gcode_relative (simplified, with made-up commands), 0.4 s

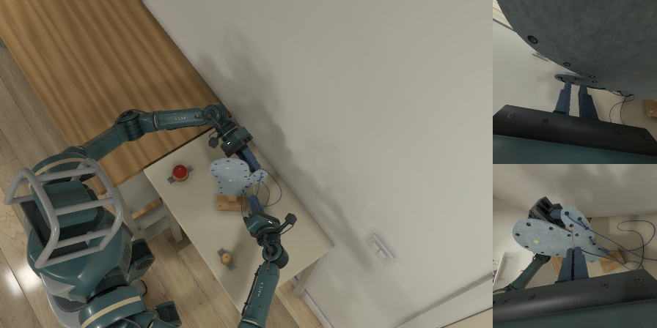R 532 -62 245, 17 94 -31, 62 -35 -70, 2. L 584 34 246, 20 -93 -30, -36 21 -91, 15. Base. Camera 205 -553 1754, 22 36 -91, 89 -45 3

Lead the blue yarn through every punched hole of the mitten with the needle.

T1 G91 G1 X4.3 Y6.0 Z1.0 A0.0 B0.0 C0.0 S0.0
